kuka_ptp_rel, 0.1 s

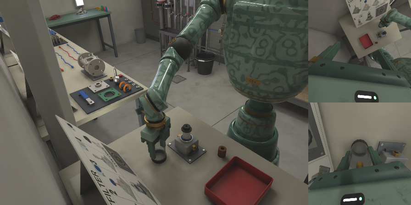R joints 66 3 -62 35 83 -98 -41, 589 -121 43, 0 -1 -100, -99 -17 0, 53. L joints 149 -23 124 65 24 117 -116, 534 234 582, 32 -20 -93, -72 -69 -10, 110. Torso joints 413. Base. Camera 942 282 612, -55 -62 -56, -71 70 -8

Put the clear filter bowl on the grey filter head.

R: PTP_REL {A1 0.13, A2 0.19, A3 0.07, A4 0.58, A5 0.27, A6 -0.61, A7 -0.60}
R: GRIP(44.2)
